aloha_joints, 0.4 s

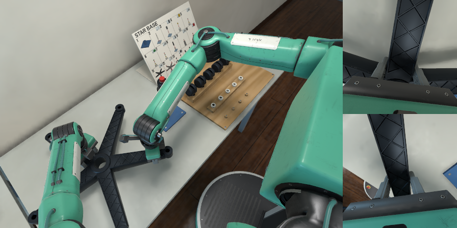R joints 80 2 -102 89 -100 78 -132, 496 115 85, 0 -1 -100, 66 -75 0, 43. L joints 82 33 -103 70 90 -71 42, 710 257 72, 0 -1 -100, 9 -100 1, 55. Torso joints 624. Base. Camera 243 350 843, 32 -47 -82, -85 -52 -3
[1.437, 0.584, -1.797, 1.220, 1.571, -1.235, 0.736, 0.50, 1.404, 0.038, -1.787, 1.557, -1.744, 1.353, -2.304, 0.39, 0.624, 0.000, 0.000, 0.000]

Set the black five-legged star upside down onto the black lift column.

[1.572, 0.598, -1.774, 1.319, 1.615, -1.364, 0.758, 0.41, 1.512, 0.088, -1.682, 1.677, -1.647, 1.461, -2.217, 0.30, 0.624, 0.000, 0.000, 0.000]
